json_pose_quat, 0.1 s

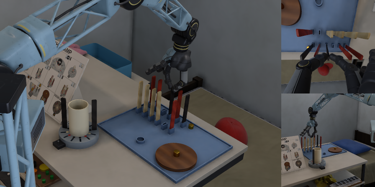R 788 -494 172, 5 7 -100, 70 71 9, 2, tips 0 -12 176, 30 123 158, 0 13 178, -30 120 161. Base. Camera -799 -397 1053, 86 2 -51, 5 -100 5
{"arm": {"position": [0.788, -0.494, 0.172], "rotation": [0.011, 0.380, 0.924, 0.045], "gripper": 0.002, "thumb": [0.000, -0.012, 0.176], "index": [0.030, 0.123, 0.158], "middle": [0.000, 0.013, 0.178], "ring": [-0.030, 0.120, 0.161]}, "base": [0.000, 0.000, 0.000]}

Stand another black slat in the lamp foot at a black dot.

{"arm": {"position": [0.787, -0.494, 0.172], "gripper": 0.000, "thumb": [0.000, 0.002, 0.169], "index": [0.030, 0.115, 0.164], "middle": [0.000, -0.008, 0.168], "ring": [-0.030, 0.114, 0.166]}}
